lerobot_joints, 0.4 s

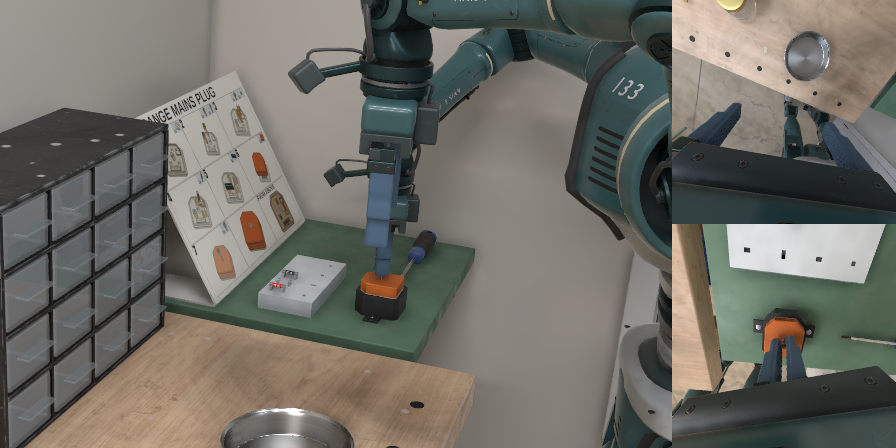R joints 99 61 -124 115 -98 64 -134, 389 -283 72, 1 0 -100, 16 -99 0, 8. L joints -20 131 34 118 128 -80 44, 364 262 341, 0 0 -100, 0 -100 0, 110. Torso joints 503. Base. Camera 304 1292 694, 9 -94 -34, -99 -13 7
{"right_j1.pos": 99.0, "right_j2.pos": 60.7, "right_j3.pos": -124.3, "right_j4.pos": 114.9, "right_j5.pos": -97.7, "right_j6.pos": 63.9, "right_j7.pos": -134.3, "right_grip.pos": 7, "left_j1.pos": -20.1, "left_j2.pos": 131.0, "left_j3.pos": 34.5, "left_j4.pos": 117.6, "left_j5.pos": 127.7, "left_j6.pos": -79.5, "left_j7.pos": 43.7, "left_grip.pos": 100, "t1.pos": 503.0, "forward.pos": 0.0, "left.pos": 0.0, "turn_left.pos": 0.0}

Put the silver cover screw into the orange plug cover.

{"right_j1.pos": 97.7, "right_j2.pos": 60.3, "right_j3.pos": -124.5, "right_j4.pos": 114.3, "right_j5.pos": -98.7, "right_j6.pos": 62.9, "right_j7.pos": -132.0, "right_grip.pos": 0, "left_j1.pos": -20.1, "left_j2.pos": 131.0, "left_j3.pos": 34.5, "left_j4.pos": 117.6, "left_j5.pos": 127.7, "left_j6.pos": -79.5, "left_j7.pos": 43.7, "left_grip.pos": 100, "t1.pos": 503.1, "forward.pos": -0.2, "left.pos": -0.1, "turn_left.pos": 0.0}
